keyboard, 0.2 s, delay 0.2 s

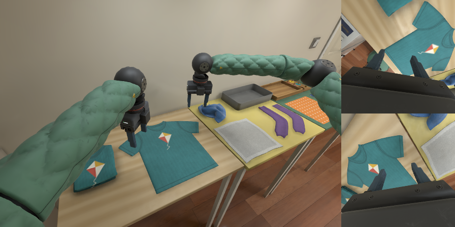R 136 444 673, 0 100 0, 100 0 1, 70. L -111 409 412, 0 100 0, 32 0 95, 71. Base. Camera 1464, 0 60 80, 100 -1 0

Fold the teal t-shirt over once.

R> a9 f12 w7 e8 x9 L> a8 f13 w29 q6 x10
